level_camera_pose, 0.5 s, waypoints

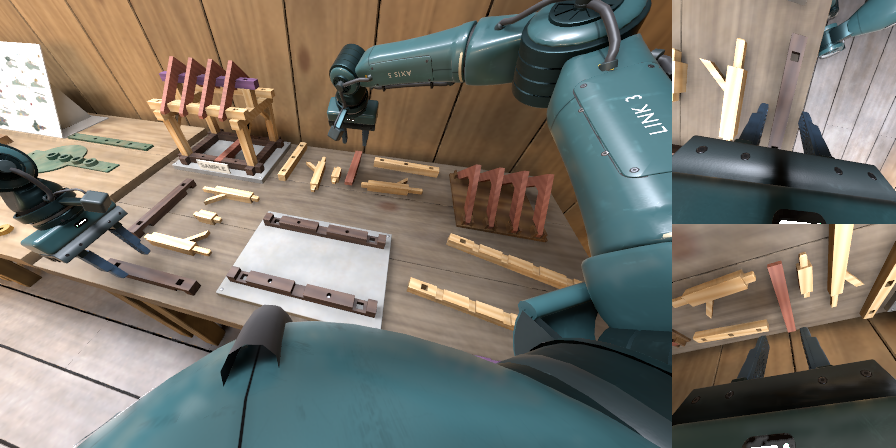R 52 302 584, 13 88 46, -97 1 25, 44. L -400 372 239, 25 97 -6, -25 1 -97, 44. Base. Head -15 48. Camera 442, 0 74 67, 100 0 0
R513575396513588546403501525044 L400593310525597494475501403044 B500500500 E500500

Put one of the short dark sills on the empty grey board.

L403605309525597494476501403044
